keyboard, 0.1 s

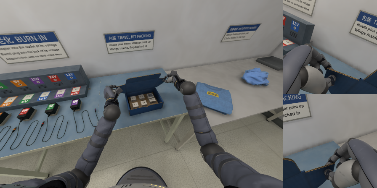R 161 406 537, -56 65 52, 48 -26 84, 0, tips 13 40 122, 17 53 123, 6 44 70, -10 40 62, -21 40 56. L -150 407 448, 32 44 84, 85 25 -46, 0, tips 13 -39 122, 17 -55 123, 7 -44 68, -9 -40 60, -21 -39 54. Head 1 46. Camera 588, 0 72 70, 100 0 0

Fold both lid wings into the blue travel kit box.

R> w1 k2 e3 j1 thumb 0 -1 1 ring 0 0 -1 little -1 0 -1 L> r1 w1 k1 q3 l1 thumb 1 -2 -1 index 1 2 -1 ring 0 0 -2
